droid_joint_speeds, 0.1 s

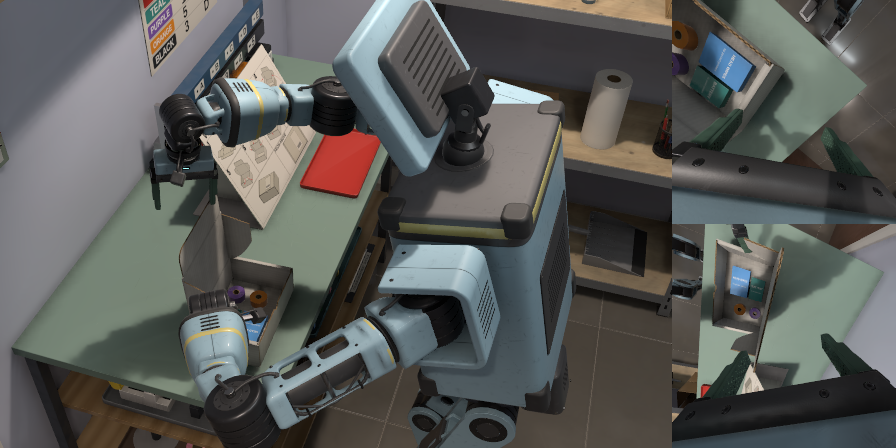R joints 110 -10 -81 38 -97 96 -76, 587 44 317, 10 0 -100, 82 57 8, 99. L joints 85 52 -93 107 -103 65 -95, 434 219 73, 5 -20 -98, -48 86 -20, 110. Torso joints 491. Base. Camera -147 1141 1447, 25 -69 -68, -94 -35 1

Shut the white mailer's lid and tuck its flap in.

[-0.02, -0.21, -0.03, -0.48, -0.03, -0.09, -0.27, 0.10, 0.00, 0.00, 0.00, 0.00, 0.00, 0.00, -0.01, 0.00, 0.000, 0.000, 0.000, 0.00]
